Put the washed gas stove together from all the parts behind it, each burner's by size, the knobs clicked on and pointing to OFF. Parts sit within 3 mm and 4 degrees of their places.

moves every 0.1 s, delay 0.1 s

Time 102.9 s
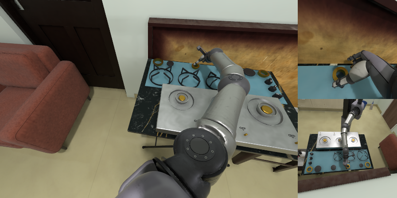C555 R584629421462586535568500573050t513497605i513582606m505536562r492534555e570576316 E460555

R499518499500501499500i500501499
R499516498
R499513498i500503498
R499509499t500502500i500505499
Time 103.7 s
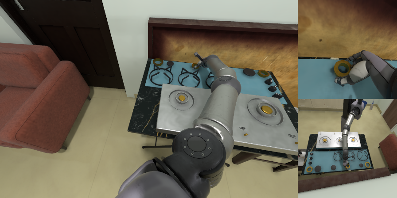C555 R584638421463586536569500572041t513504605i513578606m505536562r492534555e567580318 E460555

Rt500503500i500498500
Rt500499500i500498500
Rt500503500i500497500
R499499499500499500500t500503500i500496500
Ri500496500
R499499499500499500500t500503500i500496500
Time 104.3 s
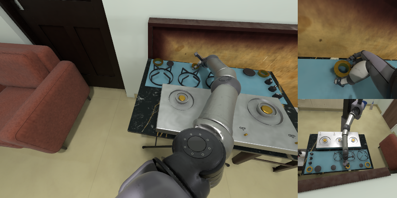C555 R584638421463586535569500572040t513503605i513576606m505536563r492534556e567580318 E460555

Rt500503500i500496500
Ri500496500
Rt500503500i500496500
Rt500503500i500496500
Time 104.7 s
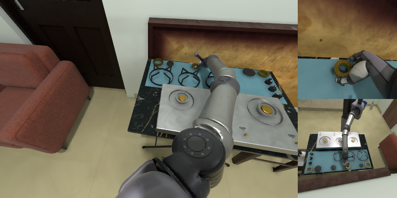C555 R584638421462586535568500573034t513507605i513571606m505536563r492534556e566580318 E460555

Ri500497500
Rt501510499i501489499m500500498r500500498
Rt501518498i501482498m500500497
Rt501519498i501480497r500500497
R499497499t501521497i501478496m500500497
R499492498t501522497i502479496m500500497r500500498
R499485498r500500498
R499473495500498500500m500500497r500500498
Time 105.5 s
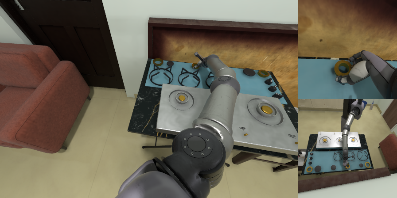C555 R584637421462586535568500573031t512508605i512568605m505536559r492534553e567580318 E460555

R499463490500495500500
R501457479500490500500m500500497r500500498
R503456469500485500500
R503461461500481501500
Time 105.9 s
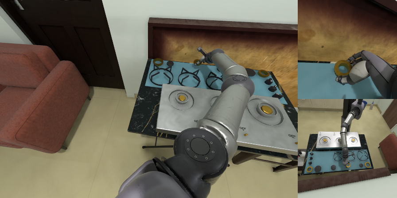C555 R584626418461586533564500577031t512508605i513568605m505536556r492534551e574574312 E460555

R503468457500479501500m500501498r500501498
R502475456500478501500
R502480456500477500500e519494466
R502484456500477500500e516497468
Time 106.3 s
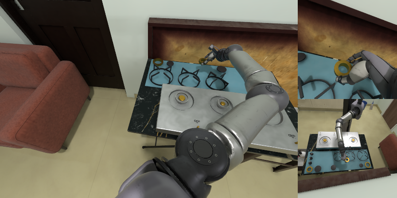C555 R585615403454586522544500590032t512508605i513568605m505537553r492534548e586570298 E460555

R502487457500477500500r500501499e513501472
R502489457500478501500e511505473
R502491457500478501500e510508477
R503493457500478500500e508507479
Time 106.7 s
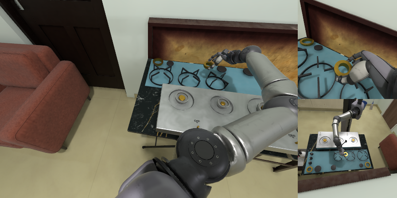C555 R586610387450586509518500598032t512508605i513568605m505537553r492535547e591569287 E460555

R502494457500477500500
R502495457500477500500
R502496457500477501500
R502497458500478501500
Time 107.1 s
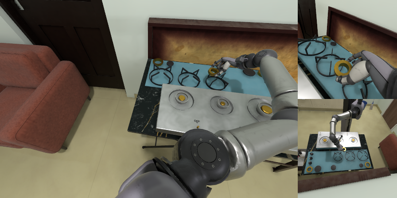C555 R588608371449586495490500600032t512508605i513568605m505537553r492536547e594572279 E460555

R502498458500478500500
R501499458500478500500
R501499457499478500500
R501500457499478500500
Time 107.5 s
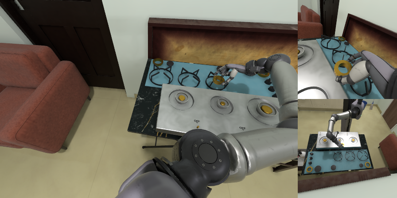C555 R589607356452586482464500593032t512508605i513568605m505537553r492536547e595573273 E460555

R502502458499478500500
R501504459500478500500
R501505461500479500500
R501506467500483500500
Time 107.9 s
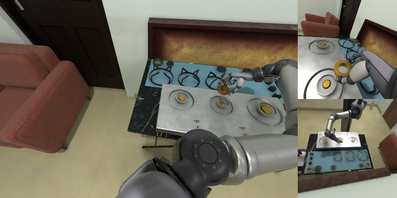C555 R590608340459586469440500580032t512508605i513568605m505537553r492536547e596574268 E460555

R500507476499488500500
R499505487499493500500t503522496r500501500
hold
hold
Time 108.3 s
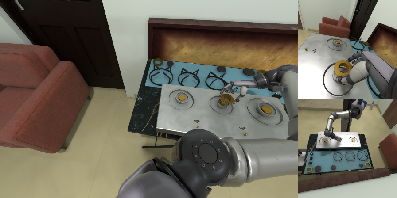C555 R591611330465586462427500569032t512508605i513568605m505537553r492536547e596574264 E460555

hold
hold
hold
R499499501
hold
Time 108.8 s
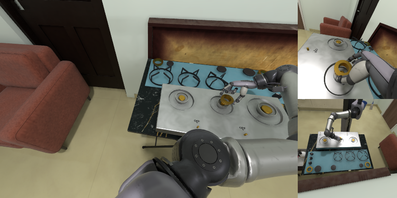C555 R591611330465586462427500568032t513509604i513568605m505537553r492536547e596574264 E460555

R499499501
hold
hold
R498502501505500497500
R497504501509500494500
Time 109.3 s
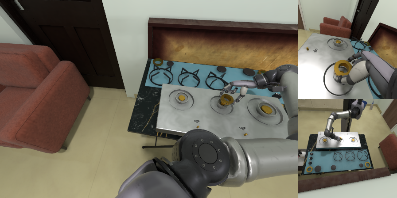C555 R591611330465586462427500568032t513509604i513568605m505537553r492536547e596574265 E460555

R497506499509500493500e500506486
R497507499507500494500e499507487
R498507499
R498506500t501521497
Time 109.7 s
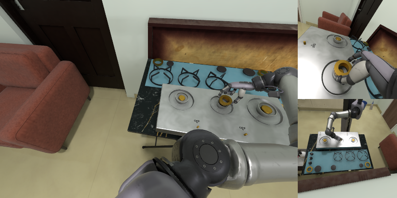C555 R590614330472592471427499568032t513509604i513568605m505537553r492536547e596576260 E460555

R499504499
R498502499
R498502499498500502500
R499503501495500504500
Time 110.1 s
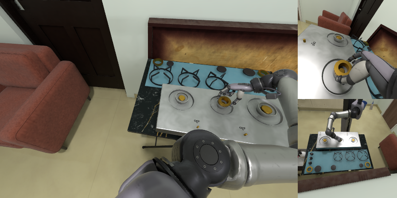C555 R590616330472592472427499568032t513508604i513568605m505537553r492536547e596577259 E460555

R500505502492500506500
R501505503492500507500
R501503502494500505500
hold
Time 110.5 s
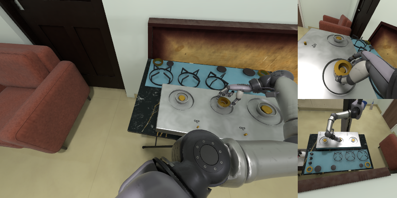C555 R591618330465587464427499568032t513508604i513568605m505537553r492536547e596577264 E460555

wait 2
Rt500517498i501484498
R498499500t500506500i500495500
Rt500499500i500501500
Rt500498500i500502500
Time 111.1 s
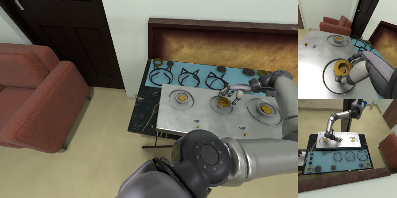C555 R591618330464586462427499568033t513508604i513569605m505537553r492536547e596577265 E460555

R499499500t500497500i500503500
R499497500t500496500i500504500
R499492500t500493500i500508500m500499504r500499504
R498484501t500495500i500506500m500499506
R497472503500501500500m500498506r500499504
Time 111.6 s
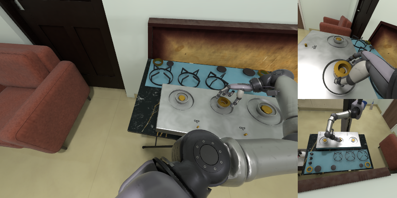C555 R591616330465586462427499568042t513502605i513576606m505537555r492536549e596577265 E460555

R495462508500503500500m500500505r500499504
R488462521500509500500m500501504r500499504
R480468537500514500500m500501503
R473479548500519500500r500499502
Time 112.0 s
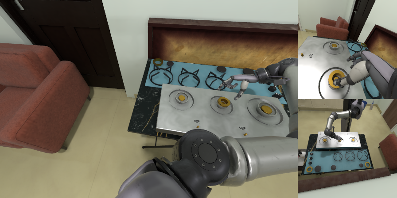C555 R588604335462586465431499573045t513500604i513578605m505536561r492534554e596573266 E460555

R470489554500520500500e498497522
R469496555500521500500e497500523
R470501556500522500500
R470504556501522500500
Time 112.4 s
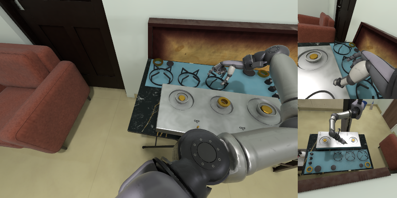C555 R578600355455586475451500587045t513500604i513578605m505537562r492534555e595571274 E460555

R470508556501522500500
R469510556501522500500
R470512555500522500500
R470513555500522499500
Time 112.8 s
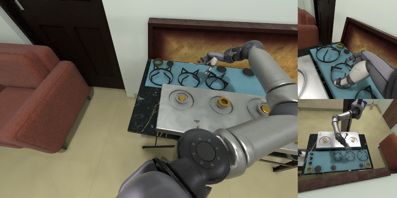C555 R567603376450585488476500597045t513500604i513578605m505537562r492534555e593570283 E460555

R470514555501522499500
R470516554501522499500
R470518554501521500500
R471520553501521500500
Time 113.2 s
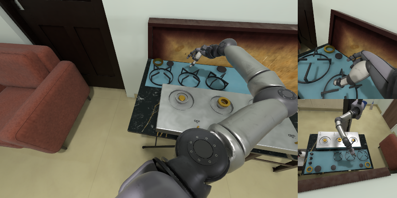C555 R556608396448586501503500600045t513500604i513578605m505537562r492534555e587568296 E460555

R471521553501521499500
R471524552500521499500
R472526550500520499500
R475528544501518499500
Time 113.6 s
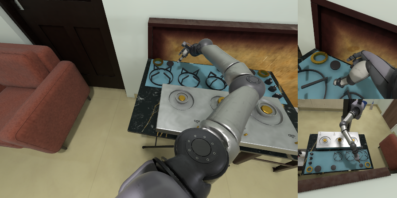C555 R546616415450586514528501596045t513500604i513578605m505537562r492534555e576571310 E460555

R480528537501515499500
R486525526501511499500
R492521515
R497513506500503499500
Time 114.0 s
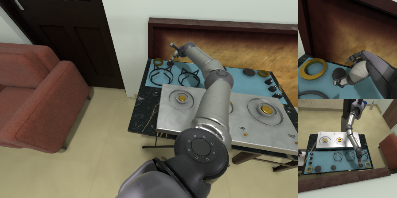C555 R539626428453586522544500590045t513500604i513578605m505537562r492534555e561577322 E460555

hold
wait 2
R499499499
hold
hold
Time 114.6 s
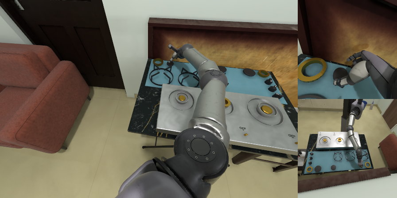C555 R539629429454586523545500589045t513500604i513578605m505537562r492534555e557578324 E460555

R500499498
hold
hold
hold
R500505499501501500500t499501500
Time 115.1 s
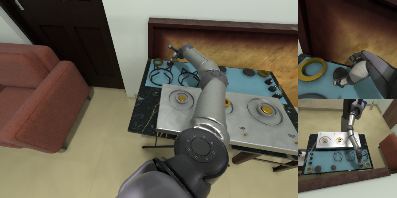C555 R539629429454586523545500589045t513500604i513578605m505537562r492534555e557578324 E460555

R500511498t500507501i501494501
R499517498t500501500i501500500
R499517499500501500500t500508500i500493500m500500499r500500499
R500516499t500514500i500487500m500500497r500500498
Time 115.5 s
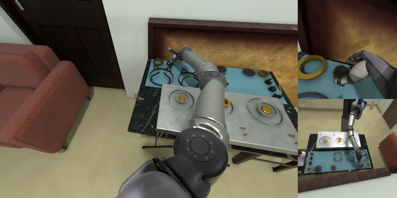C555 R539633429454586524546500589040t513503605i513575606m505537562r492534555e557579324 E460555

R500513499500501500500t500498500i500502500m500500501r500500501
R500510498m500500501r500500501
R499507499t499490499i499510499m500500502
R500504499
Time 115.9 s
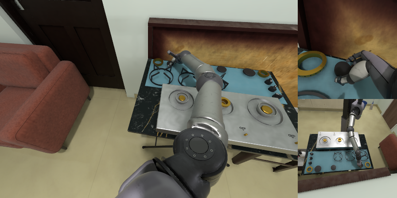C555 R539638429455586524547500588039t513504605i513575606m505537562r492534555e555582324 E460555

hold
Rt501500500
Rt500501500
hold
Rt500505500i501496500
R499498499500499500500t500505500i501495500
R499499499500498500500t500505500i500495500
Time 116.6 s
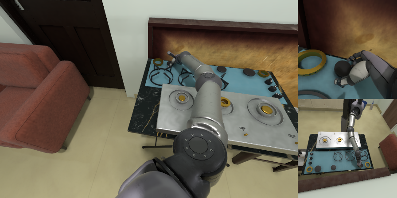C555 R539639429455586524547500588042t513502604i512577605m505537562r492534555e555582325 E460555

R499499499500498500500t500504500i500495500
Rt500504500i500495500
Ri500495500
Rt500498500i500498500
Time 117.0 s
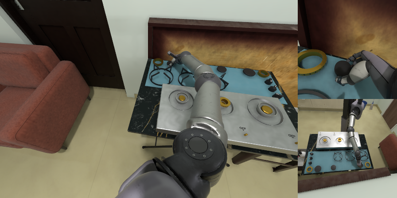C555 R539639429454586523545500589033t513507604i513570605m505537562r492534555e554582325 E460555

Rt500506500i500493500m500500499
Rt501515499i501485499m500500497r500500498
Rt501522497i502480497
Rm500500497r500500497
